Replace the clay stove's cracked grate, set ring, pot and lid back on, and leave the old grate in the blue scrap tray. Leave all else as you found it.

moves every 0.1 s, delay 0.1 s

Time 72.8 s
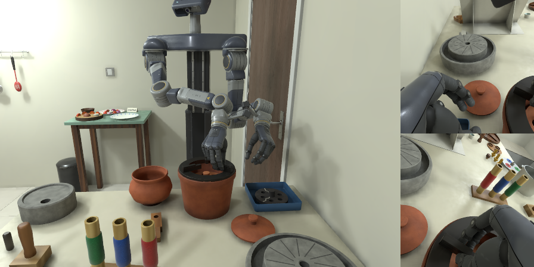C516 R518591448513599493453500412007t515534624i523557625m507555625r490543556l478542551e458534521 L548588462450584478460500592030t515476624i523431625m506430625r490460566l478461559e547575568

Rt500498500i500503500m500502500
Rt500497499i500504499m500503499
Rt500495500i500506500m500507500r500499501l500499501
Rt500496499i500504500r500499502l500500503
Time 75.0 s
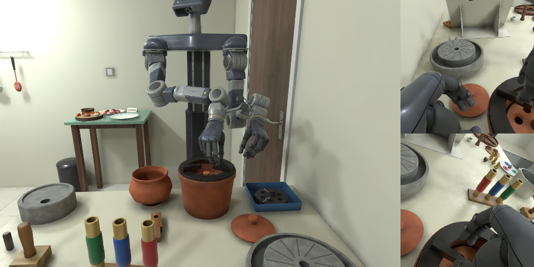C516 R514584449514599492454499411030t515524625i523569625m507569625r490540566l479539560e454534519 L539582464449584481469503595030t515476624i523431625m506430625r490460566l478461559e547575568

R449497505495496492500e440522513 L446497512497510499500
R448500506495496493500e442523521 L447499512497510499500
R449499505495496493500e447522527 L448499512497510500500
R449500505495496492500e452521532 L448499512497510500500
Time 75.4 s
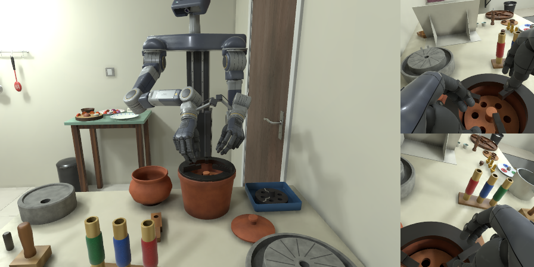C516 R492582450526596486459498409030t515524625i523569625m507569625r490540566l479539560e428543524 L516581468448584485485508598029t515476624i523431625m506431625r490460566l478461559e546576572

R448502505495496492500e456519537 L449499511497511499500
R448506505495496493500e462518540 L448500512497511499500
R449510504495497493500e469516542 L448500512496510500500
R451515504495497492500e475515543 L449503511496510499500
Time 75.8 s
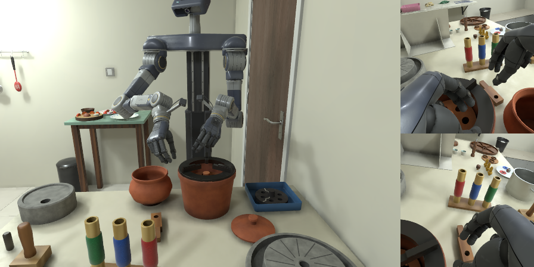C516 R471584451537591481464495407030t515524625i523569625m507569625r490540566l479539560e408552540 L493581473447584490500512599029t515476624i523431625m506431625r490460566l478461559e547576571

R453519504495496492500e479512541 L450506511497510499500
R457522503495496493500e483508535 L451513511497511500500
R462523503496497494500e486502527 L453519511497511500500
R472518503497498495500e489499517 L458524510497510499500
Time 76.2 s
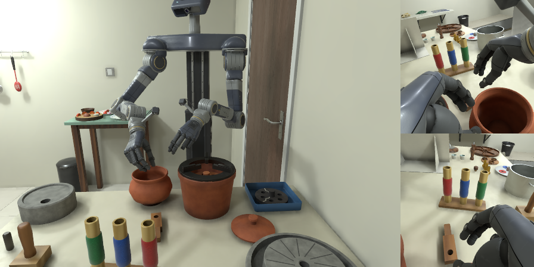C516 R451592452549584477469492405030t515524625i523569625m507569625r490540566l479539560e399557558 L471586478447584494517517597029t515476624i523431625m506431625r490460566l478461559e547575566

R482512502498499497500e492497509 L465526508497509499500
R491506501 L475522506497507500500
L485515504498505500500
R501499501500500500500 L494508503
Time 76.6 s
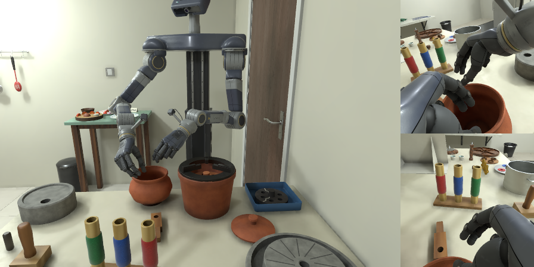C516 R444597453552582476470491405030t515524625i523569625m507569625r490540566l479539560e395557563 L457596481447585498529520594029t515476624i523431625m506431625r490460566l478461559e546575562

hold
hold
hold
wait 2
R502500501 L501499500
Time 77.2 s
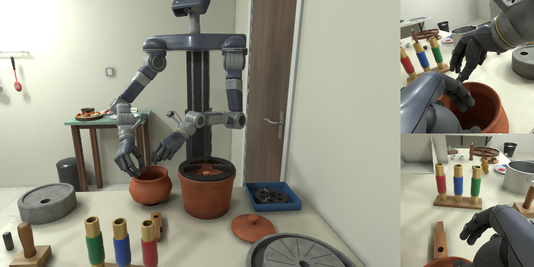C516 R444597453552582476470491405030t515524625i523569625m507569625r490540566l479539560e395557563 L456597481447585498530521593029t515476624i523431625m506431625r490460566l478461559e546575561

R503500501 L502499500
hold
R502499501
hold
hold
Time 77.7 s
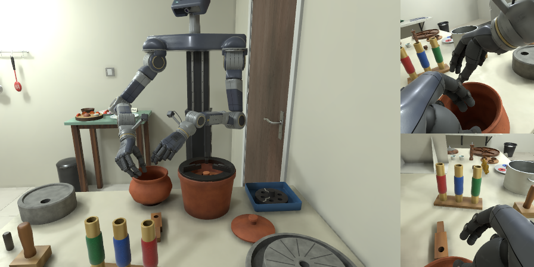C516 R445597453552582476470491405030t515524625i523569625m507569625r490540566l479539560e395557563 L456597481447585498530521593029t515476624i523431625m506431625r490460566l478461559e546575561

R499511502 L499511503500500501500
R498522503t500505500i500496500m500496500 L497522504t500496500i500503500m500504500
R498524503t500506500m500495500 L498524504i500504500m500505500
R499520502t500506500i500496500m500495500 L500520502t500496500i500504500m500505500
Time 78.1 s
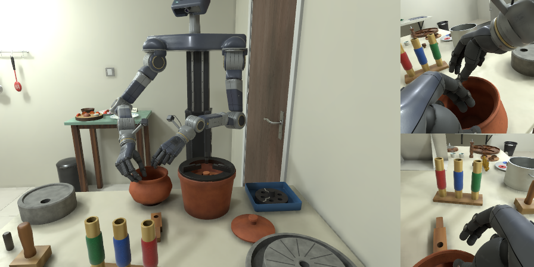C516 R445603453552582476470491405025t515527625i523567625m507567625r490540566l479539560e396558564 L455603481447585498530521593026t515474624i523433625m506433625r490460566l478461559e546575562

R501512501t500505500i500495500m500495500 L501512501t500501500i500504500m500505500
Rt500504500m500495500 Li500504500m500505500
Rt500505500i500495500m500495500 L501500501i500505500m500505500
Rt500505500i500495500m500494500 Li500505500m500505500
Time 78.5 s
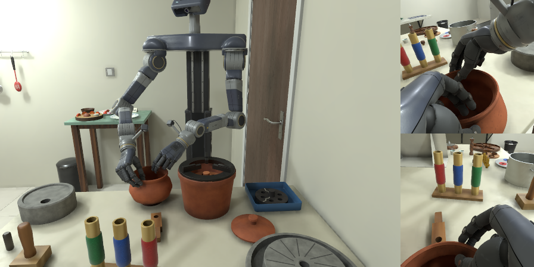C516 R444608453552582476470491405013t515533625i523562625m507561625r490540566l479539560e398559564 L455608482447585498530521593020t515474624i523438625m506440625r490460566l478461559e546575563

Rt500505500i500495500m500494500 Li500505500m500505500
Rt499500500i500495500m499494500 Li500505500m500505500
Rt500502500i500499500 Li500505500m500505500
Rt500509497i499496498m499498498r500500499l500500499 Li500505500m500505500
